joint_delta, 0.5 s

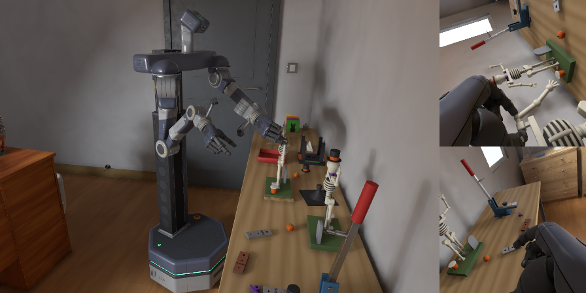R joints 52 -1 -45 132 -16 -68 80, 478 -281 230, 79 27 -55, 33 -94 1, 52, tips 15 1 124, 15 92 125, 6 43 74, -10 41 66, -21 39 60. L joints -8 59 -62 76 -7 -62 -14, 628 -120 249, 85 34 -41, -38 93 -1, 14, tips 16 -25 124, 15 -64 126, 7 -44 67, -10 -42 60, -22 -41 54. Torso joints 601. Base. Camera 1063 -1212 648, -53 77 -35, 82 57 1

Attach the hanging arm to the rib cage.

R500500500500500500500501t500500500i500500500m500500499r500500500l500500500 L499494496498485503508486t500495499i501505499m500500500r500500500l500500500
